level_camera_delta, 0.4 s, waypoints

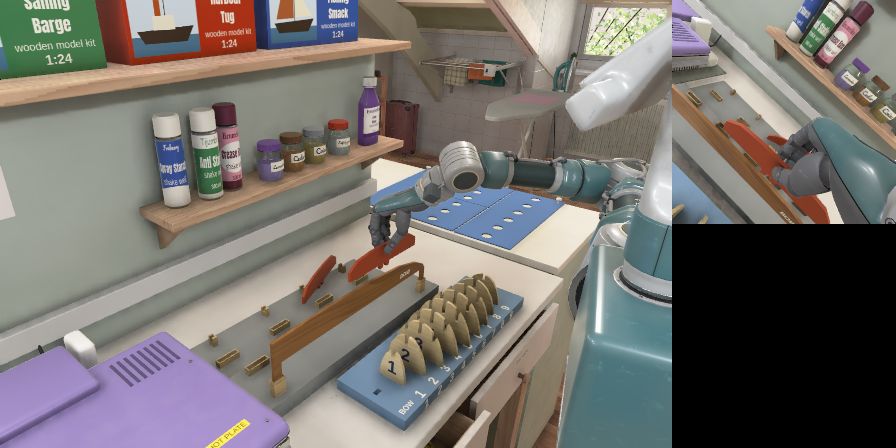R 97 464 886, -14 99 0, -88 -13 45, 0, tips 16 40 124, 21 57 126, 4 53 125, -13 49 121, -28 59 109. Base. Camera 686, 0 42 91, 100 0 0

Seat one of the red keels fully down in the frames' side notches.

R587531495500499501499t501521491i499488496m501495497r501497499l500500500 B500500500
